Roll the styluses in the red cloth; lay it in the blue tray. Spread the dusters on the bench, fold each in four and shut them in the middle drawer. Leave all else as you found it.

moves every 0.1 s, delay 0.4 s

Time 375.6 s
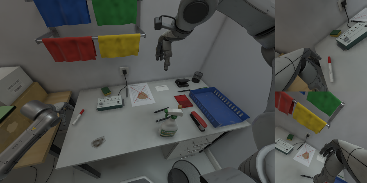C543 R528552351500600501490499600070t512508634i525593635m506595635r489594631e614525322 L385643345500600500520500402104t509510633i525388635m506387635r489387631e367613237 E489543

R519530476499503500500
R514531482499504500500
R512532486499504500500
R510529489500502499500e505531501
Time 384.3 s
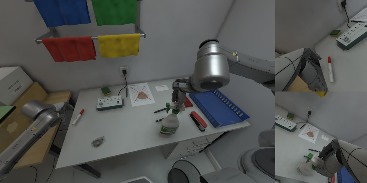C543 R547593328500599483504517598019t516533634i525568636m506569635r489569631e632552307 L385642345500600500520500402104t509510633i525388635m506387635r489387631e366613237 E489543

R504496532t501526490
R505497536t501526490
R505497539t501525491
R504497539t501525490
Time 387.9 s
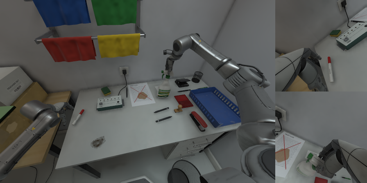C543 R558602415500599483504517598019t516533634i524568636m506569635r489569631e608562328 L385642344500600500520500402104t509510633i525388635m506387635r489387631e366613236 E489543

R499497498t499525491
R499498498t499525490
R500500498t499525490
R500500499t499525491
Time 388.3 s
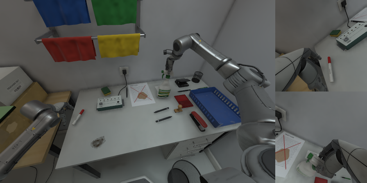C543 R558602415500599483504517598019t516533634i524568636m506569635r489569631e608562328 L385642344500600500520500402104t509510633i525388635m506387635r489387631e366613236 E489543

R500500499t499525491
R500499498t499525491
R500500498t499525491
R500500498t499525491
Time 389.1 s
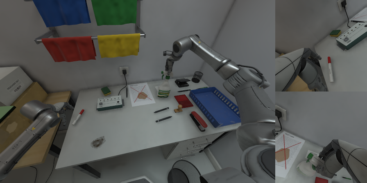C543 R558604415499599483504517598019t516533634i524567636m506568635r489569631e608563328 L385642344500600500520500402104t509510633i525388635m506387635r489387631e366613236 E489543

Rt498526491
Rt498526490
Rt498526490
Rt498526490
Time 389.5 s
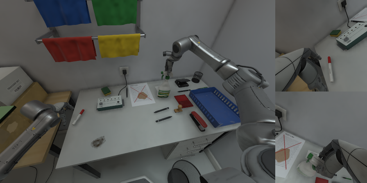C543 R558604416500599483504517598019t516532634i524567635m507568635r489568630e608563329 L385642344500600500520500402104t509510633i525388635m506387635r489387631e367613236 E489543

Rt498526490
Rt498526491
R501501499t498520493i499486495m500495498
Rt499507498i500495498m500498499r500499500
Rt500499500i500501500m500501500r500501500
hold
R500500499i499501500m500501500r500502500
Rt500500499i500501500m500501500
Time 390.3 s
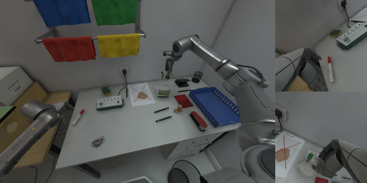C543 R558604415500599483504517598019t516532634i524567635m507568635r489568630e608563329 L385642344500600500520500402104t509510633i525388635m506387635r489387631e366613236 E489543

Rt500498500i500503500m500503500r500503500
Rt499494500i500508500m500507500r500507500
Rt498490500i500510500m500510500r500510501
Rt498486500i500511500m500511501r500512501
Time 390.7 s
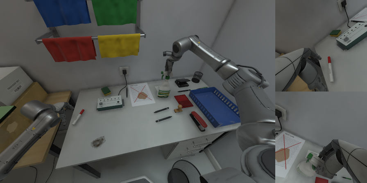C543 R558604416500599483504517598023t515530634i524569636m507569635r489569630e608563329 L385642344500600500520500402104t509510633i525388635m506387635r489387631e367613236 E489543

Rt498488500i500511500m500511501r500512500
Ri500509500m500509500r500509500
Rt500498500
hold
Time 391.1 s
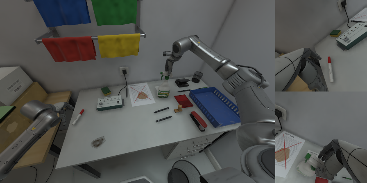C543 R558604416500599483504517598036t514524634i524576636m507576635r489577631e608563329 L385642344500600500520500402104t509510633i525388635m506387635r489387631e366613236 E489543

R500497498
R501487498
R501475497
R500467497
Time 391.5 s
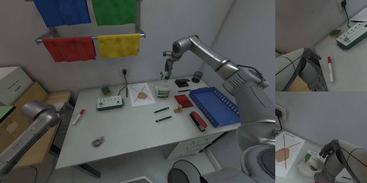C543 R558604416500599483504517598059t512513634i524588636m507588635r489589631e608563329 L385642344500600500520500402104t509510633i525388635m506387635r489387631e366613236 E489543

R499468494t500503500i500499500m500498500r500498500
R493472481t501505500i500495500m500495500r500495500
R486477466t500502500i500499500m500499500
R482480457t500507500i500497500m500499500
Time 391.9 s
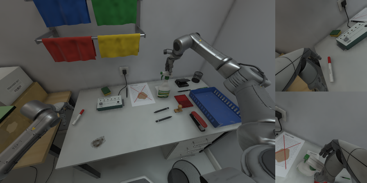C543 R558600415500599483504517598059t512513634i524588636m507589635r489589631e608561329 L385642344500600500520500402104t509510633i525388635m506387635r489387631e366613236 E489543

R483482459t500501500m500499500
R489488473t500503500i500497500
R495495489t500509499i500493499m500496499
Rt500499500i501500500m500499500
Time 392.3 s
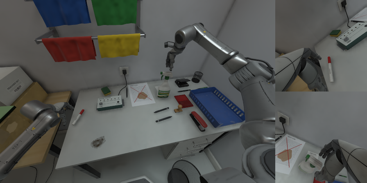C543 R555589408500599483504517599052t513517634i524585636m507586635r489585631e610555327 L385642344500600500520500402104t509510633i525388635m506387635r489387631e366613236 E489543

hold
Ri500503500
hold
R497498496500503502500t501503500i500496500m500497500r500496500e497506502 L500495499500497498500t500497501i500503501m500503500r500503500
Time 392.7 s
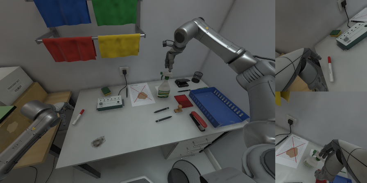C543 R551584398500599484504516599046t514521634i524582635m507584635r489584631e614553326 L385642345500600500520500402104t509510633i525388635m506387635r489387631e367613237 E489543

R491497493500508506500t501505500i500495500m500495500r500495500 L500489500500491494500t501493501i500507501m500507500r500507500
R487496491499512508500r500495500 L500484501501486491500t502490500i500510500m500510500r500510500
R485495489499513509500t501504500i500495500m500495500r500495500 L500483501501485489500t502490500i500510500m500511500r500511500
R485495489499513509500t500499500i500500501m499500500 L500483500501485489500t501491499i500509499m500511500r500510500
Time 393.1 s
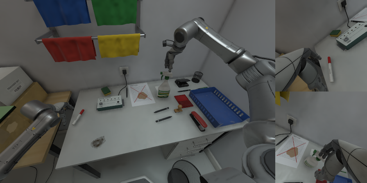C543 R550584397500599483504517598049t513518634i525583635m507584635r489584631e613553326 L385642344500600500520500402104t509510633i525388635m506387635r489387631e366613236 E489543

R485495488499513509500t500506499i500496499m500498499 L500482500500485489500t501491500i500509500m500511500r500510500
R486495489499513509500t500500501i500499500m500499500 L501482500500485490500t502490500i500510500m500511500r500511500
R486495489500513509500t499500500i500498499m501500500 L501483500500485490500t502490500i500510500m500511500r500511500
R485496489499513509500t500506499i500495499m500498500 L501484500501485490500t502489500i500511500m500511500r500511500
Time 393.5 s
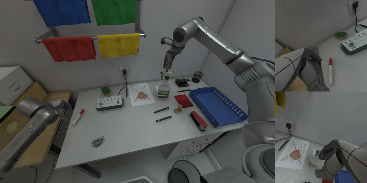C543 R545583394488598483516519597039t514523634i525578635m507579635r489579631e613555326 L385637345511599502535498406085t510499634i525399636m506398635r489397631e368614238 E489543

R485496488499513509500t500501500i500500501m500499500 L500483500501485490500t502489500i500511500m500511500r500511500
R485496488499513509500t500503499i500500501 L500483500500485490500t502491500i500510500m500505500r500505500
R485496489499513509500t500497501i500503501 L501483500500485490500t500497500i500505500m500505500r500505500
R485496489499513509500 L501483500500485489500t500498500i500503500m500503500r500503500
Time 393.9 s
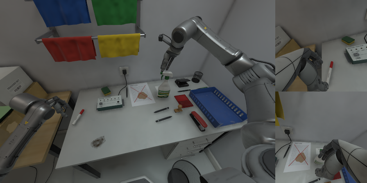C543 R539581390472595486531522592035t514525634i525576635m507577635r489576631e612556326 L386630345526596506554491416060t512488634i525411636m506412635r489411631e370616241 E489543

R485496488499513509500 L501483500500485489500t500498500r500503500
R485495488499513509500 L501484499500485490500t500498500i500503500
R485495488499513509500e491510504 L501483499501485490500t500493499i500505499m500502499e504499510
R485496488499513509500e492507504 L501483500501485490500t500499500i500499500m500501500e497494507
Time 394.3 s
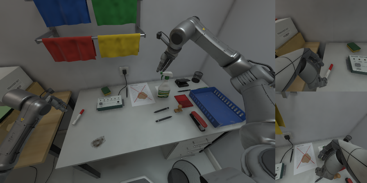C543 R532579387458590492545528585032t515527634i525575636m507576635r489576631e611559327 L387623346537592514568483429038t514477634i525423636m506421635r489421631e373618245 E489543

R485496488499513509500e496499503 L501483500500485490500i500498500e492489505
R485496488499513509500e496496503 L502484499500485490500m500499501e490488504
R485496488499513509500e494500504 L502483499501485489500m500499500e490488503
R484497487499512509500 L501484499501485489500e491489504
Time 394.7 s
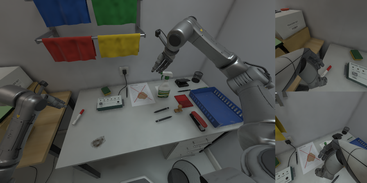C543 R525578382446584500556536575034t514525634i525576636m507576635r489576631e609561328 L388617347547585524579472445033t515474634i525426635m506424635r489423631e376620249 E489543

R484496488500512509500 L501483499500486489500e491488504
R484496488499513509500e492496505 L502483499500486490500e490487504
R484496488499513509500e492492506 L502483499501485490500e491487504
R480495490503510508500 L500482501504488492500e490488499
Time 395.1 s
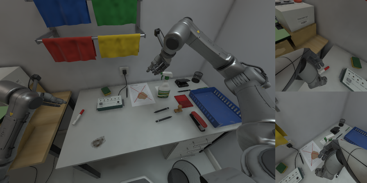C543 R519576378437577510564544563034t514525634i525576636m507576635r489576631e608561329 L388610347553577535584460463034t515474634i525424635m506424636r489423631e373616250 E489543

R471494495510505506500 L497479505511494497500e491492493
R463493500516501504500 L494477507516499502500e495499490
R460493501518500504500 L493477508518500504500e501506490
R460492501518500504500 L493476508519500504500
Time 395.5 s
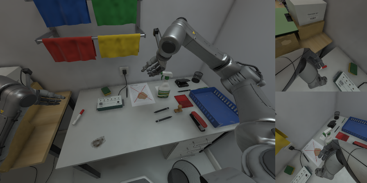C543 R512575374430568522568553550034t514525634i525576636m507576635r489576631e605560331 L389603348555569548583448480034t514474634i525424635m506424635r489423631e369611250 E489543

R462493501518500504500 L493476508519500504500
R462493501519500504500 L493477508519500504500
R462494501519500504500 L493477508519500504500
R461494502518500504500 L494477509519500503500
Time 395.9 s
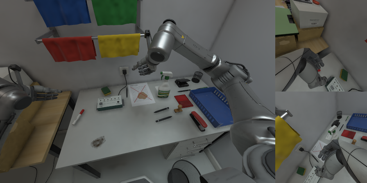C543 R498572375427558537567548557034t514525634i525576636m507576635r489576631e596562336 L387594352552558562584452475034t514474634i525424635m506424635r489423631e367610247 E489543

R461494502518500504500e468497509 L494477509519500503500
R461494502519500504500e468486509 L493477509519500504500
R461494502519500504500e466472509 L493477509519500504500
R461494501518500504500e458438509 L493477509519499504500
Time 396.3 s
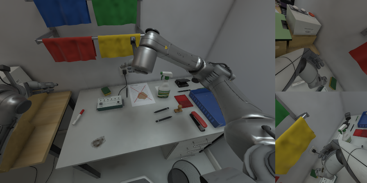C543 R481569376424542549564536568034t514525634i525576636m507576635r489576631e583563340 L384584356550543575586464464034t514474634i525424635m506424635r489423631e369614244 E489543

R461495501518500503500e444403502 L494477509519499504500
R463494503518501503500e428394490 L493477509519500504500
R464493505518501503500e416412477 L492477509519500504500
R472492505514501502500e430444476 L494482507515499503500
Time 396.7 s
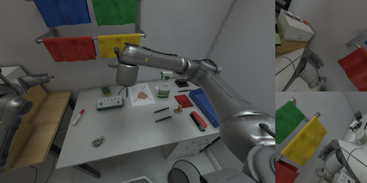C543 R465566378422524558562521575034t514525634i525576636m507576635r489576631e570558344 L381574360549526584587479456034t514474634i525424635m506424635r489423631e374619243 E489543

R487494503e462475485 L499490503509499501500
hold
hold
hold
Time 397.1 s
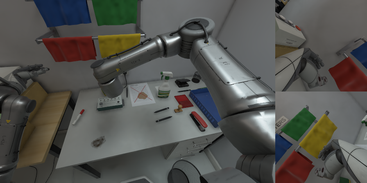C543 R448564379421504561561504579034t514525634i525576636m507576635r489576631e543521341 L378565365548506588588495452034t514474634i525424635m506424635r489423631e380623246 E489543

hold
L499500499
R501500500 L500499498
L501498498
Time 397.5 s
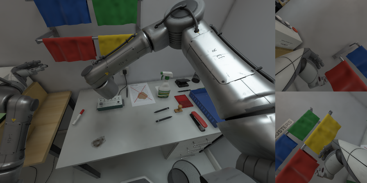C543 R445562380421500562562500579034t514525634i525576636m507576635r489576631e534514337 L377562366547500588588500453034t514474634i525424635m506424635r489423631e382625247 E489543

hold
hold
hold
R497501506 L504500508
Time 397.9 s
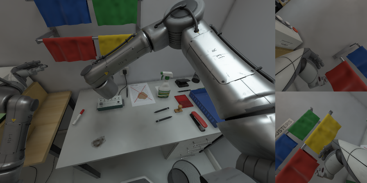C543 R445562380421500562562500579034t514525634i525576636m507576635r489576631e534514337 L377562366547500588588500453034t514474634i525424635m506424635r489423631e383625247 E489543

R493503513e491504499 L506501516
R490504517e488505499 L508501522
R490503517e488506499 L508501522
R491503516e489506499 L509501521
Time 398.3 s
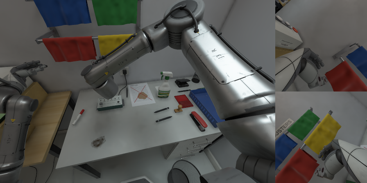C543 R445563380422500562562500578034t514525634i525576636m507576635r489576631e534514337 L377562366547500588588500453034t514474634i525424635m506424635r489423631e382625247 E489543

R492503515e489507499 L508501519
R494501512e490503498 L505500515
R497500509e491500497 L502499511
R499498507e491497496 L501498508
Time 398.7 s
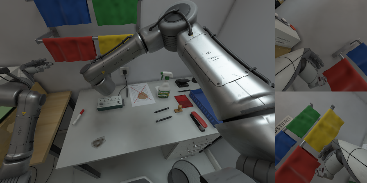C543 R440565387422500562562500578034t514525634i525576636m507576635r489576631e531516337 L379563375547500588588500453034t514474634i525424635m506424635r489423631e386625254 E489543

R499498506e491499497 L501498506
R498498503e490498496 L504498504
R496499499e487498495 L507499502
R494499496e486497494 L509499500
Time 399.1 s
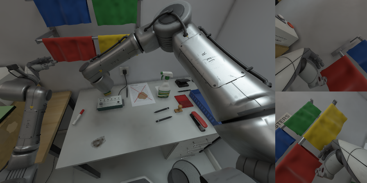C543 R437565392421500562562500579034t514525634i525576636m507576635r489576631e527516336 L381563381547500588588500453034t514474634i525424635m506424635r489423631e388624259 E489543

R494499496e486498494 L509499499
R494499496e486498493 L509499500
R494499496e486498493 L510499500
R494498497e487499494 L510498500
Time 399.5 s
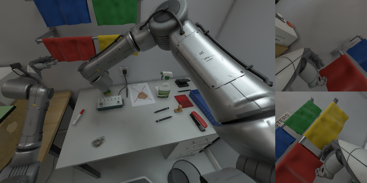C543 R436566394421500562562500579034t514525634i525576636m507576635r489576631e523514334 L382563383547500588588500453034t514474634i525424635m506424635r489423631e389624262 E489543

R495498497e488499494 L509498500
hold
R500499498
hold
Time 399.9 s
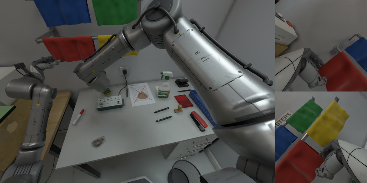C543 R433565393421500562562500579034t514525634i525576636m507576635r489576631e518512331 L385564383547500588588500453034t514474634i525424635m506424635r489423631e391625263 E489543

hold
hold
hold
R503498499 L503498499
L504498499
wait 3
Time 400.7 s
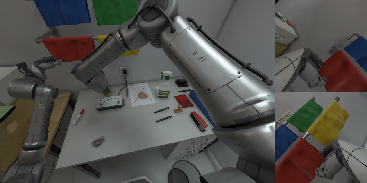C543 R431565392422500562562500578034t514525634i525576636m507576635r489576631e515511329 L387563383547500588588500453034t514474634i525424635m506424635r489423631e393625264 E489543

Rt501504500i500496500m500498501r500497500 Lt500498500i500502500m500502500r500503500
Rt501506500i500493500m500496501r500495500 Lt501496500i500505500m500505500r500505500
Rt501506500m500495500r500495500 Lr500505500
Rt501505500i500493500m500494500r500495500 Lt501497500i500505500m500505500r500505500
Rt501504500i500493500m500494500r500495500 Lt500497500i500505500m500505500r500505500
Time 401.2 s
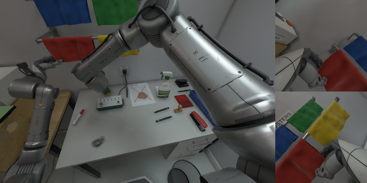C543 R432565392422500562562500578034t514525634i525576636m507576635r489576631e516511329 L387563383547500588588500453034t514474634i525424635m506424635r489423631e393625264 E489543

Rt501504500i500493500m500495500r500495500 Li500505500m500505500r500505500
Rt501504500i500493500m500494500r500495500 Lt500497500i500505500m500505500r500505500
Rt501504500i500493500m500494500r500495500 Lt500497500i500505500m500505500r500505500
Rt501504500i500493499m500494499r500495500 Lt501497500i500505500m500505500r500505500
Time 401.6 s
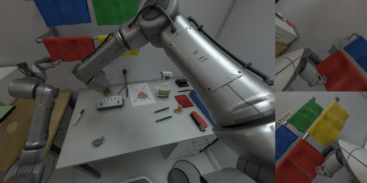C543 R432565392422500562562500578021t515532634i525568636m507571636r489571631e516511329 L387563383547500588588500453025t515471634i525429635m506429635r489429631e393625264 E489543

Rt501504500i500492499m500494500r500495500 Lt501497500i500505500m500505500r500505500
Rt501504500i500494499m500494500r500495500 Lt501496501i500506500m500505500r500505500
Rt501504500m500495500r500494500 Li500506500m500505500r500505500
Rt501505500m500494500r500494500 Lt501496500i500506500m500505500r500506500
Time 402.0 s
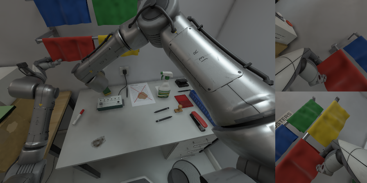C543 R432565392422500562562500578008t516537634i525560636m507564636r489564632e516511329 L387563383547500588588500453015t516467634i525436636m506436635r489436631e393625264 E489543

Rt501506500m500494500r500494500 Lt501494500i500506499m500505500r500506500
Rt501507500i499497499 Lt501494500i500505499m500505500r500505500
Rt501506498i499496498m500498498 Lt501494500m500504500
Rt502519493i497490496m499494496 Lt501493499
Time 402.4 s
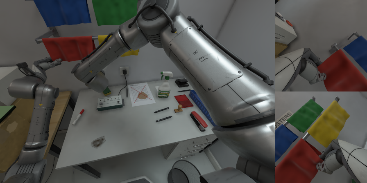C543 R432565392422500562562500578000t517540635i526554636m507556636r489558632e516511329 L387563383547500588588500453005t516463635i525442636m506442635r489442632e393625264 E489543

Rt504529487i495484493m499490494 Lt501493498i499504499m500502499
Rt504534484i494481491m499489494 Lt502481494i497510496m500506497
Rt504533485m499490495 Lt504471488i495516493m499509495
Rt504532485 Lt504466485i494518492m499511494
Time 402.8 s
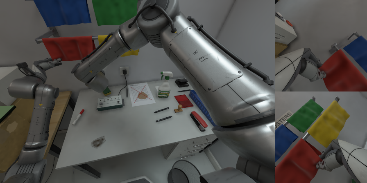C543 R432565392422500562562500578000t517541636i526554636m507553637r489552632e516511329 L387563383547500588588500453000t517460636i526447635m506447636r489448632e393625264 E489543

Rt504532485 Lt504467485
Rt504532485 Lt504468485
Rt504532485 Lt504468485
Rt504532485 Lt504468485
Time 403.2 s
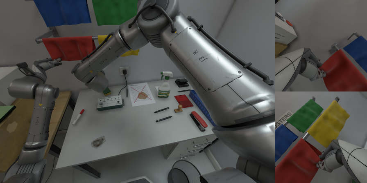C543 R432565392422500562562500578000t517544635i525553635m508552635r489552632e516511329 L387563383547500588588500453000t517458635i526447636m507447636r489448632e393625264 E489543

Rt504532485 Lt504468485
Rt504532485 Lt504468485
Rt504532485 Lt504468485
Rt504532485 Lt504468485
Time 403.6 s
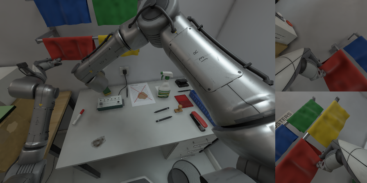C543 R432565392422500562562500578000t517544635i525553635m508552636r489552632e516511329 L387563383547500588588500453000t517457635i527448635m507449635r489449632e393625264 E489543

R502498497t504532485 L501498497499500500500t504468485
R503495491496500499500t504532485 L503495491495500499500t504468485
R505492485492500499500t504532485 L505492485492500499500t504468485
R505490482491500498500t504532485 L506489482491500499500t504468485e481487498
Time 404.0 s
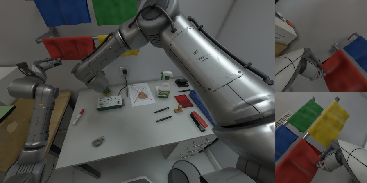C543 R432565392422500562562500578000t517544635i525553635m508552636r489552632e516511329 L387563383547500588588500453000t517457635i527448635m507449635r489449632e393625264 E489543

R505491482490500498500t504532485 L506490482490501498500t504468485
R505491484490500498500t504532485 L505491483490501498500t504468485
R504493485491500498500t504532485 L505492486491500499500t504468485
R503495491t504532485 L503494491t504468485
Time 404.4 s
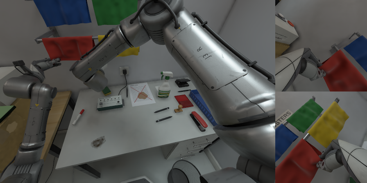C543 R432564389422504562562504578000t517544635i525553635m508552636r489552632e518507328 L388562380547504588588496453000t517457635i527448635m507449635r489449632e391624263 E489543

Rt504531485 Lt504468485
Rt504531485 Lt504468485
Rt504531485 Lt504468485
Rt504531485 Lt504468485
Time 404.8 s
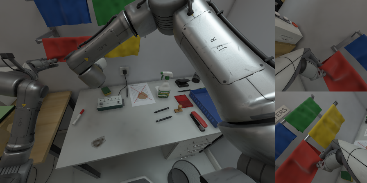C543 R434561383422514561563512577000t517545635i525554636m508552636r489552632e522501327 L389560374547514587588488454000t517457635i527448635m507449635r489449632e384619263 E489543

Rt504531485 Lt504468485
Rt504531485 Lt504468485
Rt504531485 Lt504468485
R502498498499500500500t504531485 L502498498499500500500t504468485
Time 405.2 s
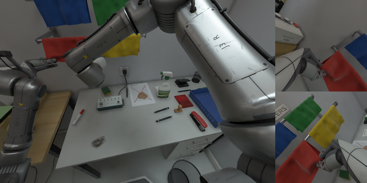C543 R434561382422516561563513577000t518545635i525554636m507551635r489552632e522500327 L389559373547516587588487455000t517457635i526448635m507449635r489449632e383618263 E489543

R504496489496500500500t504531485 L503497489495500499500t504468485
R506494479492500499500t504531485 L506495479492500498500t504468485
R507492474490500498500t504531485 L507494472490500498500t504468485
R507492473489500497500t504531485e509485494 L507493472489501498500t504468485
R507493474489500497500t504531485e510485494 L507494473488501498500t504468485
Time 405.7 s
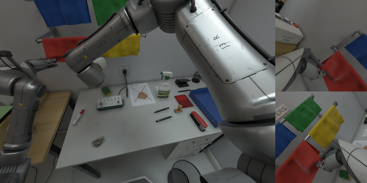C543 R434561382422516561563513577000t518545635i525554636m507551635r489552632e522500327 L389559373547516587588487455000t517457635i526448635m507449635r489449632e382618263 E489543

R507493474489499498500t504531485e510488495 L507494474488501498500t504468485
R507494474489499498500t504531485 L507495473488500498500t504468485
R507494474489500498500t504531485 L508495473489500498500t504468485e485482500
R508498475490500498500t504531485 L507499474490500498500t504468485e482482492
